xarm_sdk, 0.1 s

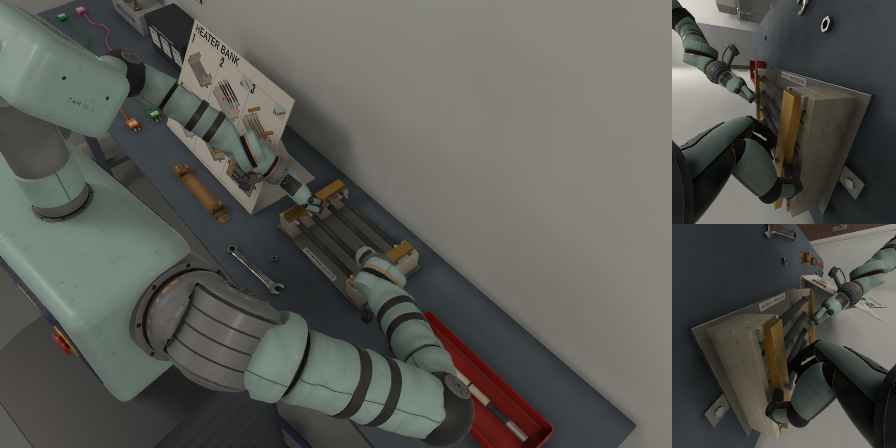R 454 -140 52, 63 -10 -77, 15 99 0, 11, tips 14 23 91, 14 55 92, 5 38 53. L 491 83 51, 63 -13 -77, 20 98 0, 10, tips 14 -23 90, 15 -54 91, 5 -37 53. Base. Camera -108 -540 1011, 46 44 -77, 67 -74 -1
right.set_servo_cartesian([454.3, -139.6, 52.0, 180.0, 39.8, 171.2])
right.set_gripper_position(117)
right.move_thumb(13.5, 22.6, 90.8)
right.move_index(14.5, 54.6, 91.6)
right.move_middle(5.3, 37.8, 52.6)
left.set_servo_cartesian([491.3, 83.3, 51.2, -179.7, 40.1, 168.6])
left.set_gripper_position(103)
left.move_thumb(13.9, -23.3, 89.8)
left.move_index(14.7, -53.7, 90.9)
left.move_middle(5.2, -37.5, 53.3)
base.move(0.0, 0.0, 0.0)

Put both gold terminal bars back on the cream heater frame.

right.set_servo_cartesian([454.5, -139.5, 51.9, 180.1, 39.8, 171.2])
right.set_gripper_position(0)
right.move_thumb(14.0, 32.8, 86.6)
right.move_index(16.5, 42.6, 85.6)
right.move_middle(5.3, 37.8, 52.5)
left.set_servo_cartesian([488.4, 83.3, 44.7, -180.4, 39.9, 169.7])
left.set_gripper_position(0)
left.move_thumb(14.5, -32.0, 86.0)
left.move_index(16.8, -42.7, 85.6)
left.move_middle(5.2, -37.6, 53.3)
base.move(0.1, 0.1, 0.0)
